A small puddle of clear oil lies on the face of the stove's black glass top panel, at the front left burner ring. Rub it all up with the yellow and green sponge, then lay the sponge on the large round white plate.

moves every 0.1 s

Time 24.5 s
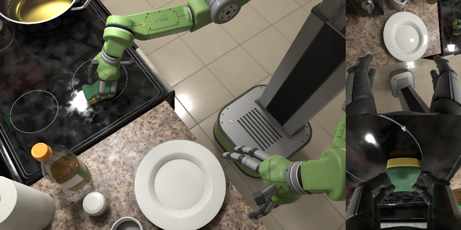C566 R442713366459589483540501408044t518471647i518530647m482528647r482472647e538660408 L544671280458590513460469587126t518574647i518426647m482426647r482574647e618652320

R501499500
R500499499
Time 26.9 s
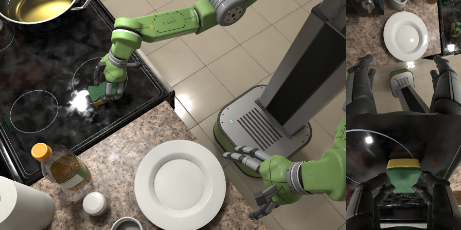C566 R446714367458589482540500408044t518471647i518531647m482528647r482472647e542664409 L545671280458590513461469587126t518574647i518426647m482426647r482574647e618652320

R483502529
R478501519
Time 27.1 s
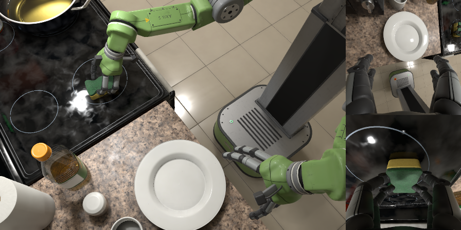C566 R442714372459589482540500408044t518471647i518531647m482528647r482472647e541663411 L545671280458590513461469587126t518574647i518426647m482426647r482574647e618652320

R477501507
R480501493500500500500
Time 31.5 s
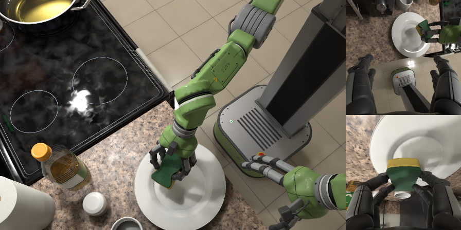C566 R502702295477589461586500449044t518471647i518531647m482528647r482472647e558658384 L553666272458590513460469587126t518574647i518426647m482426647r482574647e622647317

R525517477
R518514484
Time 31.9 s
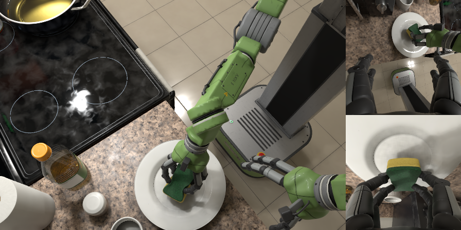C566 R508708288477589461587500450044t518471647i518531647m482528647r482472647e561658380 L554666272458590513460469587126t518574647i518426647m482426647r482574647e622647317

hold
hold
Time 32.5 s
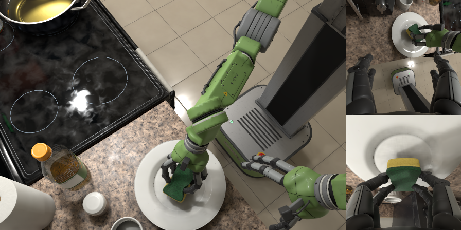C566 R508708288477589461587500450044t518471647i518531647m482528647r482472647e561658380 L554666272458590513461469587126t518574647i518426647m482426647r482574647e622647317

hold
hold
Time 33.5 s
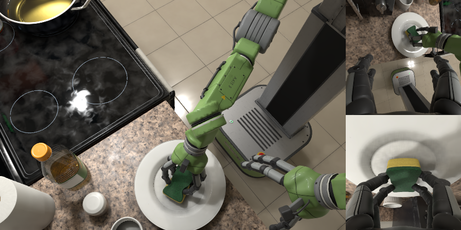C566 R508714289477589460587500450044t518471647i518531647m482528647r482472647e561660380 L554666273458590513461469587126t518574647i518426647m482426647r482574647e622647318

hold
R500500501t500504500i500494499m500496499
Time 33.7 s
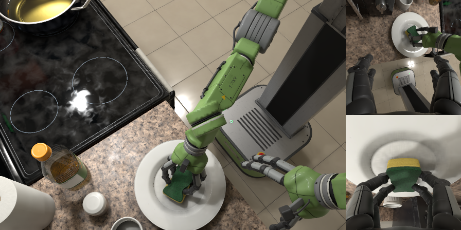C566 R508714289477589460587500450044t518471647i518531647m482528647r482472647e561660380 L554666273458590513461469587126t518574647i518426647m482426647r482574647e622647318

Rt500497500i500501500m500503500r500497501
Rt500485500i500513500m500515500r500485501
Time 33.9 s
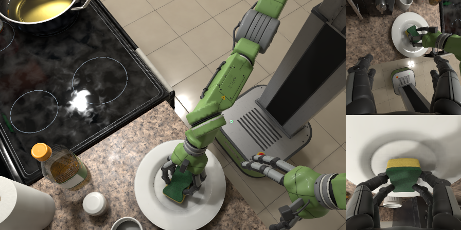C566 R508714288477589461587500450049t518468647i518533648m482531647r482469647e561660380 L554666273458590513461469587126t518574647i518426647m482426647r482574647e622647317

Rt500478499i500520499m500523499r500477500
Rt500480499i500519499m500521499r500479499
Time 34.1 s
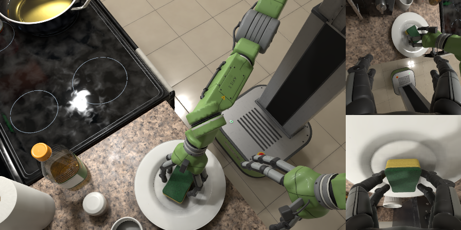C566 R508714289477589461587500450068t518457647i518541648m482541648r482459648e561660380 L554666273458590513461469587126t518574647i518426647m482426647r482574647e622647317

Rt500489499i500512499
Rt500497500m500505500r500495499
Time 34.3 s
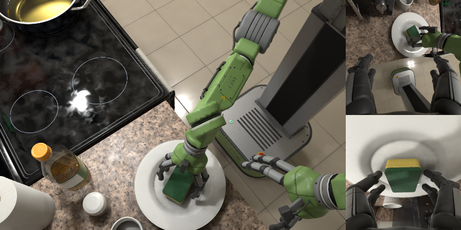C566 R508714288477589461587500450090t518446647i518552647m482553647r482447647e561660380 L553666273458590513461469587126t518574647i518426647m482426647r482574647e622647317

Rm500501500
hold
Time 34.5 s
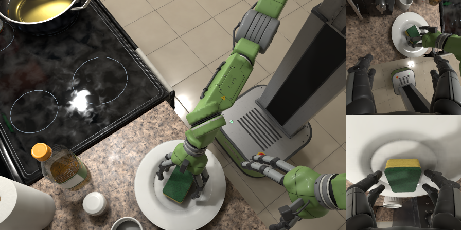C566 R508714288477589461587500450090t518447647i518553647m482553647r482447647e561660380 L554666273458590513461469587126t518574647i518426647m482426647r482574647e622647318

hold
hold
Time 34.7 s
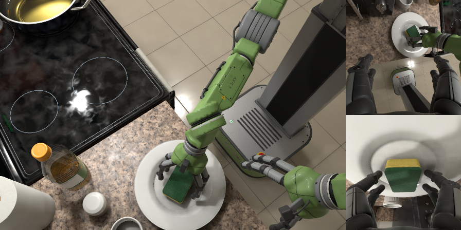C566 R508714288477589461587500450090t518447647i518553647m482553647r482447647e561660380 L554666273458590513461469587126t518574647i518426647m482426647r482574647e622647318

hold
hold
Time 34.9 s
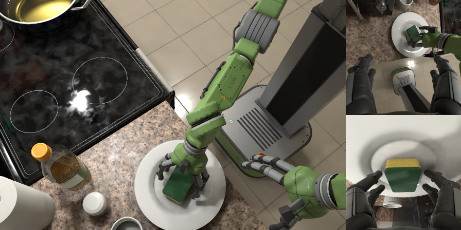C566 R508714288477589461587500450090t518447647i518553647m482553647r482447647e561660380 L554666273458590513461469587126t518574647i518426647m482426647r482574647e622647318

hold
R501498502
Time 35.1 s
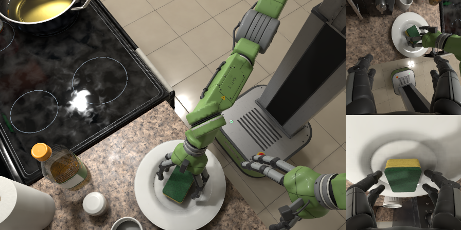C566 R508714288477589461587500450090t518447647i518553647m482553647r482447647e561660380 L554666273458590513461469587126t518574647i518426647m482426647r482574647e622647318

R502493504
R503486506
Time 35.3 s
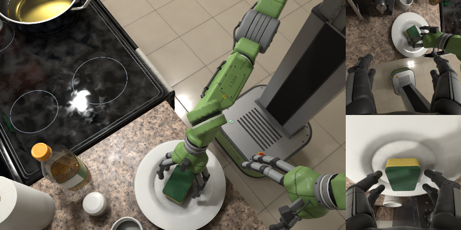C566 R508712289477589460587500450090t518447647i518553647m482553647r482447647e561660381 L553666273458590513461469587126t518574647i518426647m482426647r482574647e622647318

R505478510
R507471514
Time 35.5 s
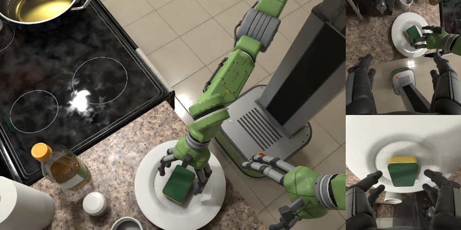C566 R509707291477589460587500450090t518447647i518553647m482553647r482447647e562661382 L553666273458590513461469587126t518574647i518426647m482426647r482574647e622647318

R510467520
R513465524
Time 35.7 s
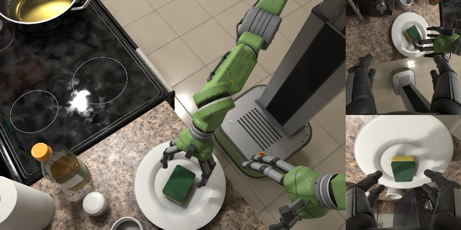C566 R512700295477589460587500450090t518447647i518553647m482553647r482447647e564662385 L554666273458590513461469587126t518574647i518426647m482426647r482574647e622647318

R515468527
R515472527
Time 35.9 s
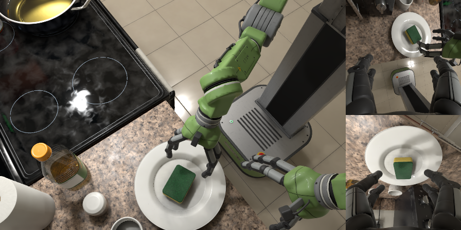C566 R515693301477589460587500450090t518447647i518553647m482553647r482447647e566663388 L554666273458590513461469587126t518574647i518426647m482426647r482574647e622647317

R512478524
R509483518
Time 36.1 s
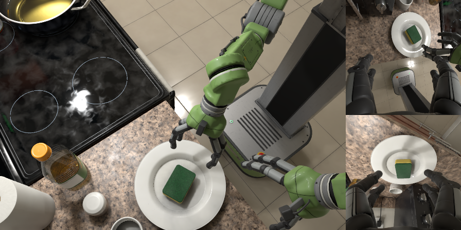C566 R517689306477589460587500450090t518447647i518553647m482553647r482447647e568664391 L554665273458590513461469587126t518574647i518426647m482426647r482574647e622647317

R505491510
R502497504
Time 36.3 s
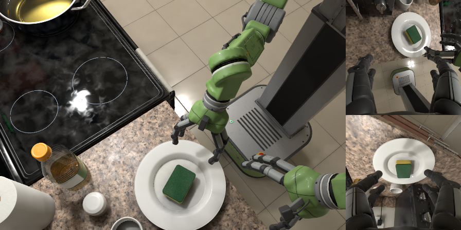C566 R518688307477589460587500450090t518447647i518553647m482553647r482447647e568664393 L554666273458590513461469587126t518574647i518426647m482426647r482574647e622647317

hold
hold
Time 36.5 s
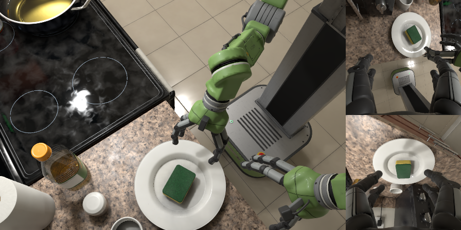C566 R518688307477589460587500450090t518447647i518553647m482553647r482447647e568664393 L553666273458590513461469587126t518574647i518426647m482426647r482574647e621647317

L501499502
hold
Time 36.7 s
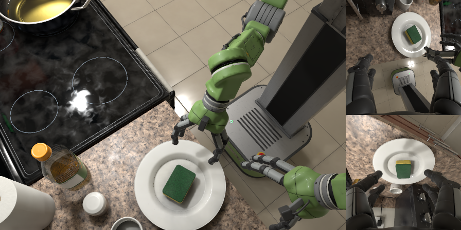C566 R518688307477589461587500450090t518447647i518553647m482553647r482447647e568664392 L554666273458590513461469587126t518574647i518426647m482426647r482574647e622647318

hold
hold
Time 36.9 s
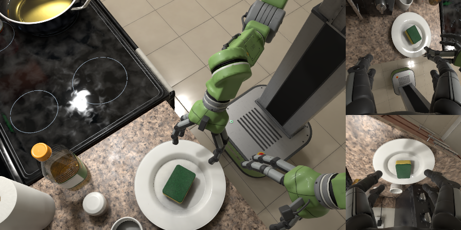C566 R518688307477589461587500450090t518447647i518553647m482553647r482447647e568664392 L554666273458590513461469587126t518574647i518426647m482426647r482574647e622647318

hold
hold
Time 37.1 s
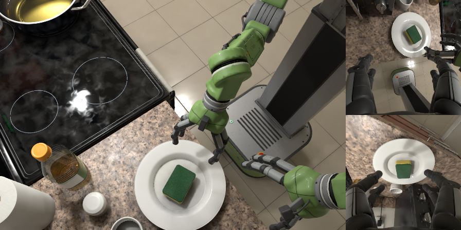C566 R518688307477589461587500450090t518447647i518553647m482553647r482447647e568664392 L554666273458590513461469587126t518574647i518426647m482426647r482574647e622647318

hold
hold
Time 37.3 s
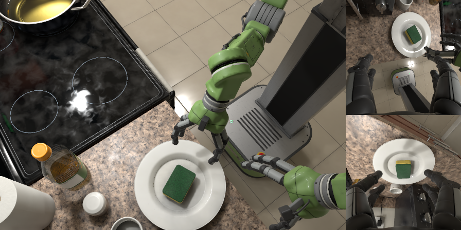C566 R518688307477589461587500450090t518447647i518553647m482553647r482447647e568664392 L554666273458590513461469587126t518574647i518426647m482426647r482574647e622647318

hold
hold
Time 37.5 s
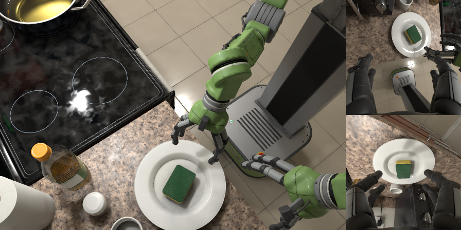C566 R518688307477589461587500450090t518447647i518553647m482553647r482447647e568664392 L554666273458590513461469587126t518574647i518426647m482426647r482574647e622647318

hold
hold
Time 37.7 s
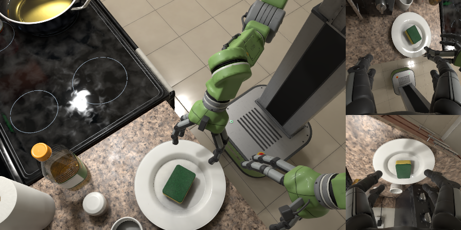C566 R518688307477589461587500450090t518447647i518553647m482553647r482447647e568664392 L554666273458590513461469587126t518574647i518426647m482426647r482574647e622647318

done
